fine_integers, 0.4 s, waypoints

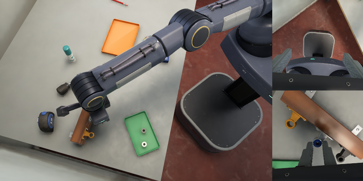R 717 -276 72, 5 -1 -100, -18 -98 0, 20. L 374 44 390, 0 0 -100, 0 -100 0, 110. Camera 731 -62 743, -24 -29 -93, -79 61 2
71695,-27629,7184,31223,-2795,748,1951,37441,4413,39005,-31409,4,28,11000

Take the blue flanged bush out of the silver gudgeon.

71711,-27596,7086,31229,-2792,739,1457,37459,4413,39005,-31411,2,14,11000
